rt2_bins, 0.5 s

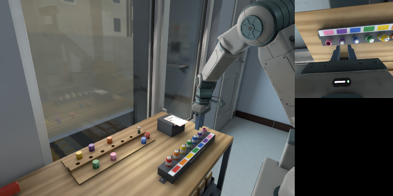R -89 -405 100, 0 -1 -100, 100 0 0, 24. Base. Camera 610 -119 485, -70 -63 -33, -67 74 2

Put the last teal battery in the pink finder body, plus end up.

0 174 54 134 128 128 128 200 128 128 128
